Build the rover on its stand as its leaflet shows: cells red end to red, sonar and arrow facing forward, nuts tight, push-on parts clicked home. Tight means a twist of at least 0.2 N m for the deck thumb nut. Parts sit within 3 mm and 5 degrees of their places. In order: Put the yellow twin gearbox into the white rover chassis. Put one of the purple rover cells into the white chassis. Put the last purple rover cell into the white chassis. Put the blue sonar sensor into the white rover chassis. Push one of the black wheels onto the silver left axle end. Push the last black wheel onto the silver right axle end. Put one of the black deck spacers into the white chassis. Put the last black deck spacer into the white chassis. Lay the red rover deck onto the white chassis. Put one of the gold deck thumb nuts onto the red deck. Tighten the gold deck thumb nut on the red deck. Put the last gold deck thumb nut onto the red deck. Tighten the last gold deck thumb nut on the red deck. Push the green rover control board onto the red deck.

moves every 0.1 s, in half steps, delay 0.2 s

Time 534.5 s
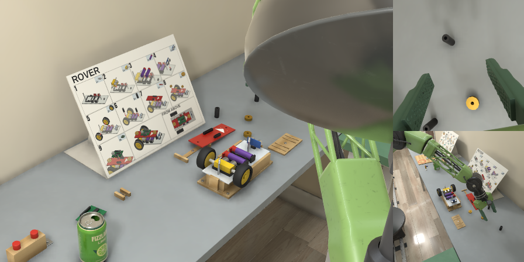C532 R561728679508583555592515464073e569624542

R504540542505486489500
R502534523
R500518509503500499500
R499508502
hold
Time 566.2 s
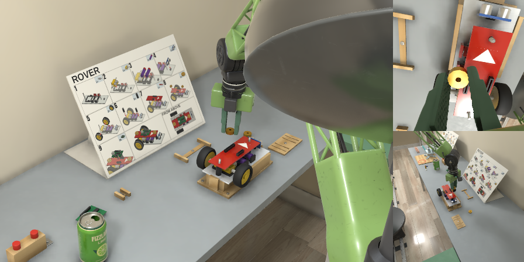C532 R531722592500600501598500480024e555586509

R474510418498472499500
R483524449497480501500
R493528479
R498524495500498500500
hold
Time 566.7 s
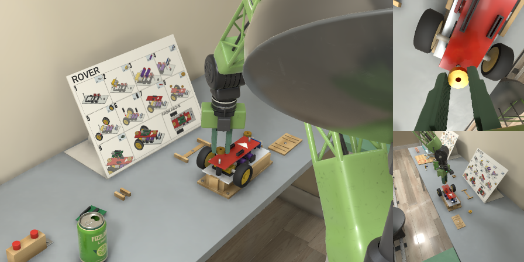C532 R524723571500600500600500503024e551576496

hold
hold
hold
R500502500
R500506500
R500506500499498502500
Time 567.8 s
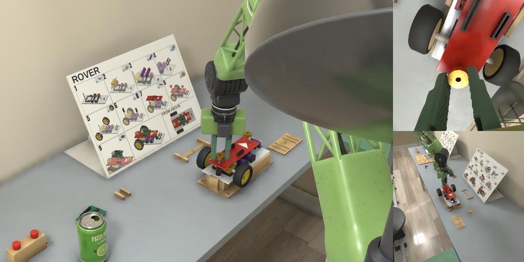C532 R524727571500600500600500504024e550578498

hold
R500504500
R500508500
R500508500
R500506500500506500500
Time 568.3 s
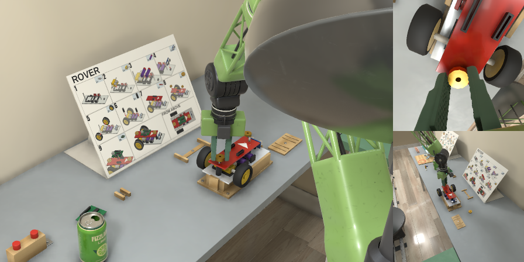C532 R524728571500600500600500504024e550578498

R500504500500534500500
R500502500500564500500
R500502500500578500500
R500502500500582500500
R500502500500582500500
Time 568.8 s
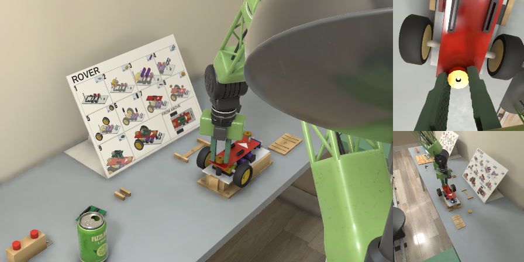C532 R524729571500600500596500472024e550579499

R500502500500580500500
R500502500500580500500
R500502500500580500500
R500502500500580500500
R500502500500582500500
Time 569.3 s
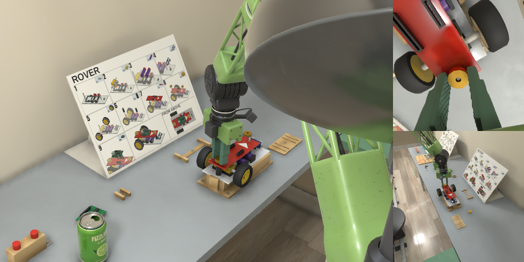C532 R524729571500600500549500413024e550579499

R500502500499582502500
R500502500499580502500
R500502500500580500500
R500502500500580500500
R500502500500580500500
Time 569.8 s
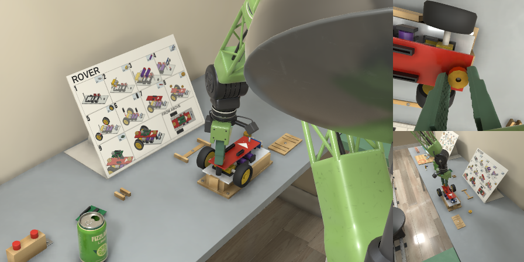C532 R524729571499600500475500403024e550579499

R500502500500582500500
R500502500500582500500
R500502500500580500500
R500502500499580502500
R500502500499580502500
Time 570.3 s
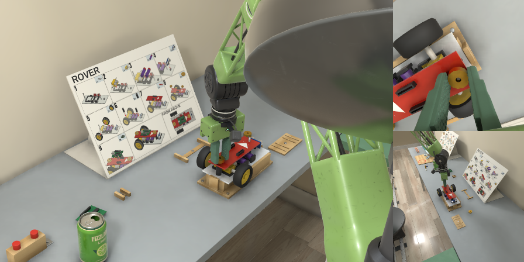C532 R524729571500600501415500448024e550579499

R500502500500580500500
R500502500500582500500
R498502499499582502500
R500502500500580500500
R500502500500580500500
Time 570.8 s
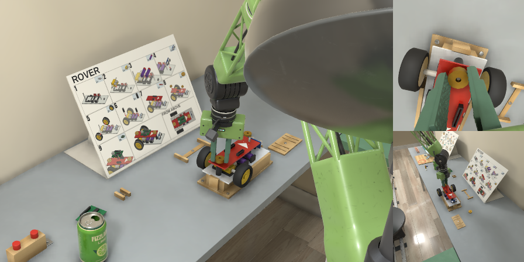C532 R524729571500600501402500522024e550579499

R500502500499580502500
R500502500499580502500
R500502500500582500500
R500502500500582500500
R498500499502580501500
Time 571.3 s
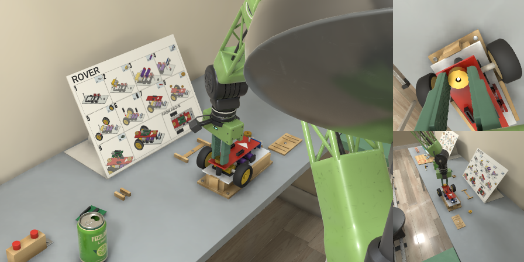C532 R524729571500600500444500583024e550579499

R500500500502580501500
R500500500500580500500
R500500500500580500500
R500500500502582501500
R500500500499582502500
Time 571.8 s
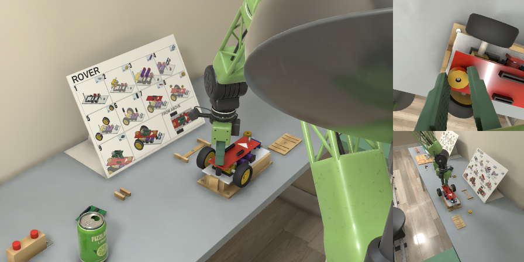C532 R524729571500600500517500599024e550579499

R500500500499580502500
R500500500500580500500
R500500500500570500500
R500500500500540500500
hold
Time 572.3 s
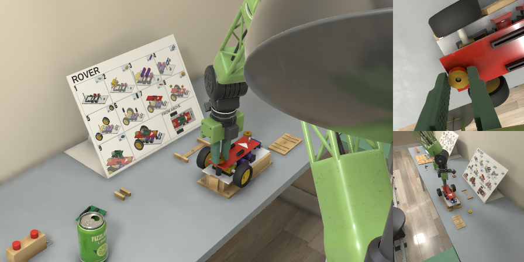C532 R524729571500600500580500560024e550579499

hold
R500500500500466500510
R500500500500434500508
R500500500500422500500
R500500500500420500500
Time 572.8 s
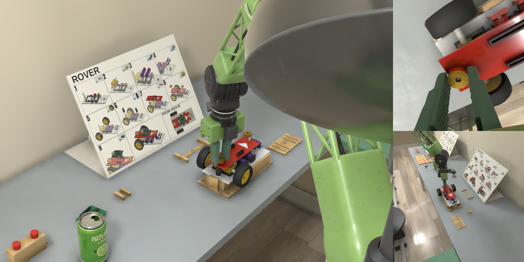C532 R524729571500600500576500564027e550579499

R500500500500420500500
R500500500500420500500
R500500500501420498500
R500500500501420498500
R500500500500420500500
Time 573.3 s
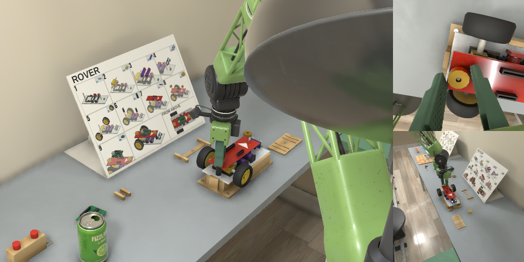C532 R524729571500600500511500599032e550579499

R499500502500420500500
R500500500500420500500
R500502500500422500500
R500500500500422500500
R500500500500420500500
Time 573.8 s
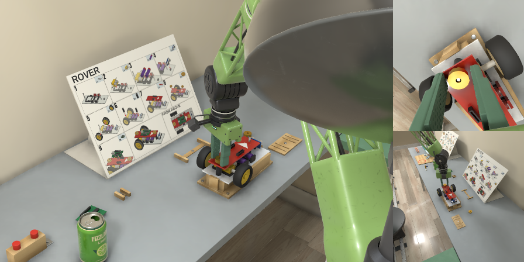C532 R524729571500600501440499580032e550579499

R500500500500420500500
R500500500500420500500
R500500500501420498500
R500500500501420498500
R498500499500420500500
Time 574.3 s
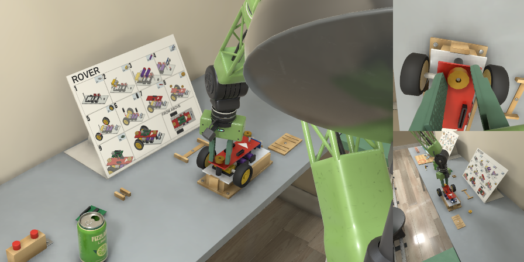C532 R524729571499600501401499517032e550579499

R500500500500422500500
R500500500500422500500
R500500500500420500500
R500500500500420500500
R500500500501420498500
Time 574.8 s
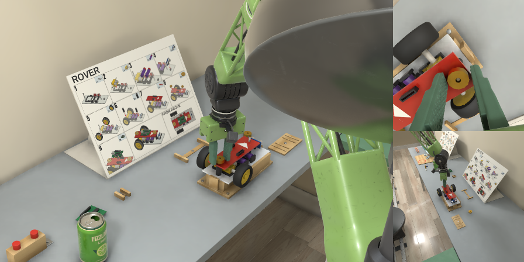C532 R524729571499600501417500445032e550579499

R500500500501420498500
R500500500500420500500
R500500500500422500500
R500500500500422500500
R500500500500420500500
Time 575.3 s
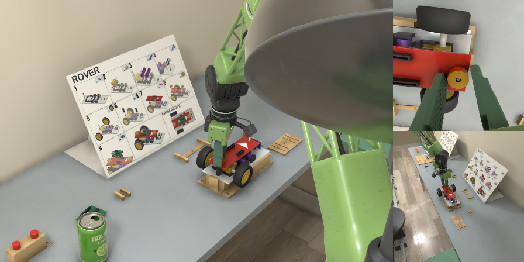C532 R524729571499600500478500403032e550579499

R500500500500420500500
R500500500501420498500
R500500500501420498500
R500500500500420500500
R500500500500420500500
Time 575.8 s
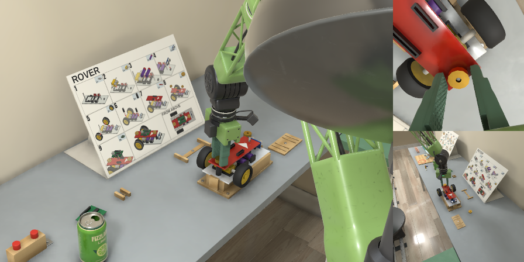C532 R524729571500600500551500414032e550579499

R500500500500422500500
R500500500500422500500
R500500500500420500500
R500500500500420500500
R500500500500426500500
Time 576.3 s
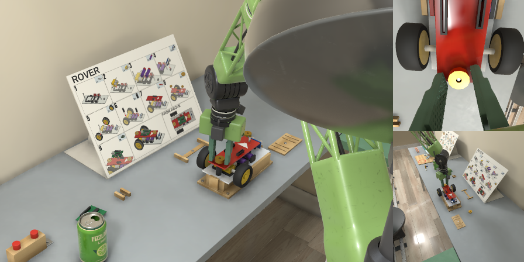C532 R524729571500600500596500472032e550579499

R500500500500454500500
hold
hold
hold
R500500500500534500468
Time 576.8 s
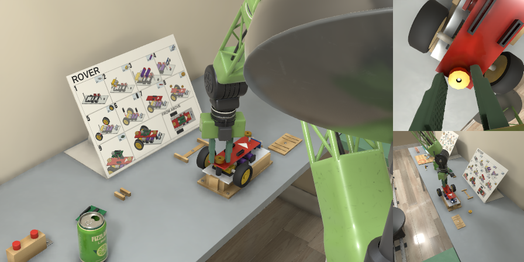C532 R524729571500600500599500515032e550579499

R500500500500566500500
R500500500500578500500
R500500500500580500500
R500500500500580500500
R500500500500580500500
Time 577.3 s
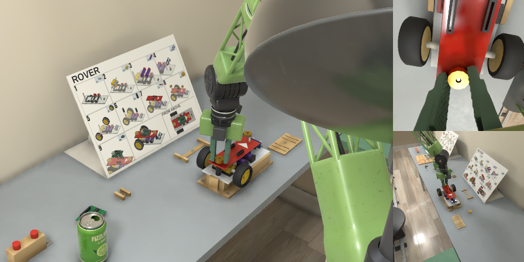C532 R524729571500600500595500468025e550579499

R500500500500580500500
R500500500500580500500
R500500500500580500500
R500500500500580500500
R500500500498580499500
